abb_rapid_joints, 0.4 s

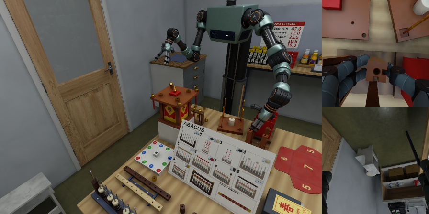R joints 16 0 126 0 -107 -90, 542 -238 378, 56 0 -83, 0 100 0, 126, tips 0 -75 146, 12 74 147, -12 74 147. L joints 17 45 52 63 -83 -12, 456 543 135, 10 -33 -94, -95 -30 0, 17, tips 0 18 145, 12 -16 147, -12 -17 146. Torso joints 934. Base. Camera 1302 938 795, -45 -73 -52, -82 56 -8
T_ROB_R: MoveAbsJ [16.0,0.4,125.6,0.3,-107.1,-89.7], vmax, fine, tool0;
T_ROB_R: g_MoveTo 126.1;
T_ROB_R: Set_thumb [0.0,-74.9,145.6];
T_ROB_R: Set_index [11.5,73.7,146.7];
T_ROB_R: Set_middle [-11.5,73.7,146.7];
T_ROB_L: MoveAbsJ [17.0,45.1,52.1,63.4,-83.1,-11.8], vmax, fine, tool0;
T_ROB_L: g_MoveTo 17.2;
T_ROB_L: Set_thumb [0.0,17.7,145.1];
T_ROB_L: Set_index [11.5,-16.0,146.7];
T_ROB_L: Set_middle [-11.5,-17.3,146.5];
Set_torso [934.5];
Set_base [0.0,0.0,0.0];

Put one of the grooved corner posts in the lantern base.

T_ROB_R: MoveAbsJ [15.9,0.6,125.6,0.5,-107.1,-89.6], vmax, fine, tool0;
T_ROB_R: Set_index [11.5,73.6,146.8];
T_ROB_R: Set_middle [-11.5,73.6,146.8];
T_ROB_L: MoveAbsJ [8.3,51.3,71.7,70.7,-84.7,4.0], vmax, fine, tool0;
T_ROB_L: g_MoveTo 2.2;
T_ROB_L: Set_thumb [0.0,9.0,142.1];
T_ROB_L: Set_index [11.5,-8.2,144.3];
T_ROB_L: Set_middle [-11.5,-10.6,144.8];
Set_base [0.0,0.1,0.0];
